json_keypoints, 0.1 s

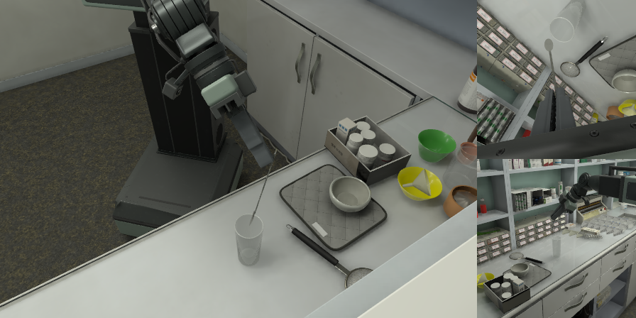R 638 500 260, 33 59 -73, -86 -12 -49, 3. Camera 1046 564 685, -67 -18 -72, -24 97 -2
{"arm": {"points": [598.1, 428.2, 347.4, 648.0, 500.9, 265.3, 628.1, 498.1, 253.9]}}

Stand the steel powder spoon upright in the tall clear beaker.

{"arm": {"points": [613.9, 413.5, 348.8, 662.7, 487.2, 267.0, 643.6, 489.4, 260.1]}}
